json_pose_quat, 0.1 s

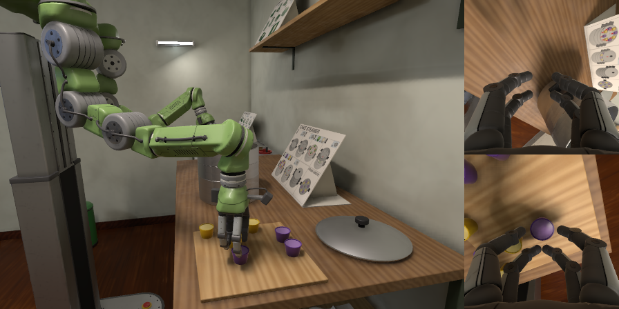R 472 -467 896, 0 0 -100, -42 -91 0, 50, tips 18 -33 147, 18 33 147, -18 8 147, -18 -8 147. L 512 269 1024, 32 -23 -92, 75 -53 40, 30, tips 18 23 147, 18 -23 146, -18 -23 147, -18 23 146. Base. Camera 365 -1035 1242, 18 96 -21, 98 -19 -2
{"right": {"position": [0.472, -0.467, 0.896], "rotation": [0.000, 0.976, -0.218, 0.000], "gripper": 0.050, "thumb": [0.018, -0.033, 0.147], "index": [0.018, 0.033, 0.147], "middle": [-0.018, 0.008, 0.147], "ring": [-0.018, -0.008, 0.147]}, "left": {"position": [0.512, 0.269, 1.024], "rotation": [0.181, 0.869, 0.451, 0.092], "gripper": 0.030, "thumb": [0.018, 0.023, 0.147], "index": [0.018, -0.023, 0.146], "middle": [-0.018, -0.023, 0.147], "ring": [-0.018, 0.023, 0.146]}, "base": [0.000, 0.000, 0.000]}

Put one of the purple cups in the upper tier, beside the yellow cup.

{"right": {"position": [0.472, -0.468, 0.882], "rotation": [0.000, 0.977, -0.213, 0.000], "gripper": 0.049}, "left": {"thumb": [0.018, 0.024, 0.147], "ring": [-0.018, 0.024, 0.146]}}
